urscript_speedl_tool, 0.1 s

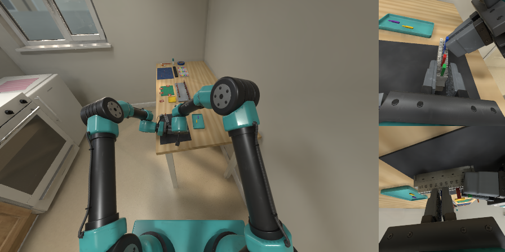R -62 638 604, -4 81 59, -100 0 -6, 6. L -117 663 621, 96 26 6, 6 0 -100, 20. Camera 704, 0 71 71, 100 0 0

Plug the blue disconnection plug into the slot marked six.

speedl(in_tool([0.015, 0.000, 0.028, 0.00, 0.00, 0.00]), a=5) # right
rq_move(255) # right
speedl(in_tool([0.000, 0.000, 0.000, 0.00, 0.00, 0.00]), a=5) # left
rq_move(255) # left
